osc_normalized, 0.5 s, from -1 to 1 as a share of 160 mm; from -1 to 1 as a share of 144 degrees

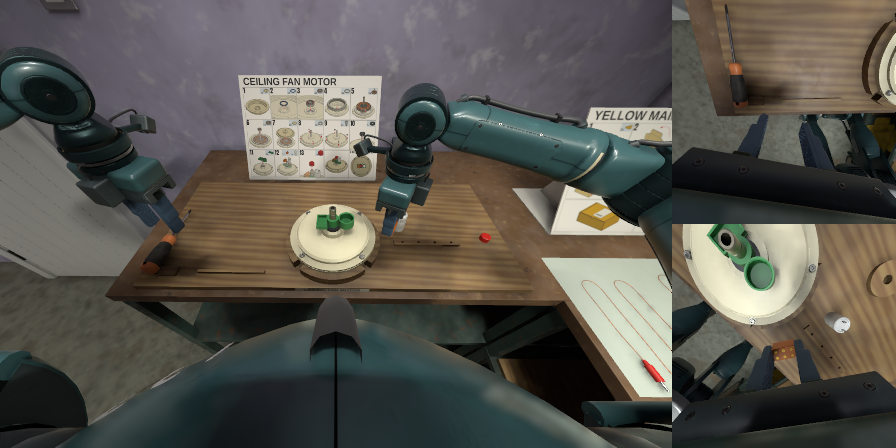R 408 -110 132, 0 0 -100, 88 -47 0, 29. L 372 301 175, 0 0 -100, -26 -96 0, 44. Base. Head 0 48. Camera 108 0 462, 67 0 -74, 0 -100 0

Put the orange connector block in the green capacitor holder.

[0.191, 0.676, 0.248, 0.000, 0.003, 0.142, 0.69, 0.000, 0.000, 0.000, 0.000, 0.000, 0.000, 0.20, 0.000, 0.000, 0.000, 0.000, 0.000]
